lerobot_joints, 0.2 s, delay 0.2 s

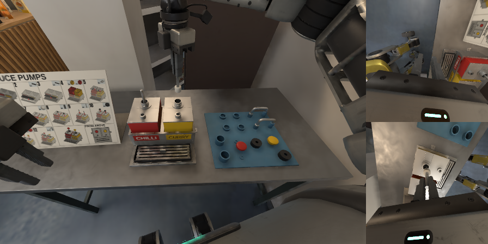R joints 107 26 -96 78 -75 96 126, 505 -124 1052, 0 -1 -100, -96 -27 1, 9. L joints 115 62 -94 138 -69 93 -36, 280 200 1031, 0 0 -100, 92 -38 0, 22. Torso joints 396. Base. Head -17 49. Camera 115 -22 1267, 63 -19 -75, -29 -96 0
{"right_j1.pos": 107.2, "right_j2.pos": 26.2, "right_j3.pos": -95.6, "right_j4.pos": 78.1, "right_j5.pos": -75.4, "right_j6.pos": 95.7, "right_j7.pos": 126.3, "right_grip.pos": 8, "left_j1.pos": 115.3, "left_j2.pos": 61.6, "left_j3.pos": -94.3, "left_j4.pos": 137.8, "left_j5.pos": -68.5, "left_j6.pos": 93.1, "left_j7.pos": -36.3, "left_grip.pos": 20, "t1.pos": 396.3, "forward.pos": 0.0, "left.pos": 0.0, "turn_left.pos": 0.0, "pan.pos": -17.1, "tilt.pos": 48.7}

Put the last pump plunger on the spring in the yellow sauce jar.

{"right_j1.pos": 105.5, "right_j2.pos": 24.7, "right_j3.pos": -96.0, "right_j4.pos": 78.3, "right_j5.pos": -76.3, "right_j6.pos": 93.6, "right_j7.pos": 127.8, "right_grip.pos": 0, "left_j1.pos": 115.3, "left_j2.pos": 61.7, "left_j3.pos": -94.3, "left_j4.pos": 137.8, "left_j5.pos": -68.5, "left_j6.pos": 93.1, "left_j7.pos": -36.3, "left_grip.pos": 20, "t1.pos": 396.3, "forward.pos": 0.0, "left.pos": 0.0, "turn_left.pos": 0.0, "pan.pos": -17.2, "tilt.pos": 48.7}
